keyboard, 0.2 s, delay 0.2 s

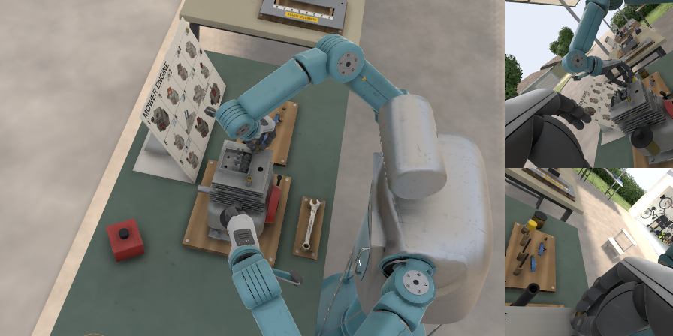R 113 1153 907, 0 100 1, 75 -1 66, 5, tips 16 36 124, 21 55 125, 3 57 125. L 62 1041 565, -8 94 33, 22 34 -91, 82, tips 15 2 125, 21 -96 126, 4 -96 125. Base. Camera 2169, 7 81 58, 100 -9 0

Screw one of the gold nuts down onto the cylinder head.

R> r1 q16 z3 thumb 0 -2 1 index 0 2 0 middle 0 3 0
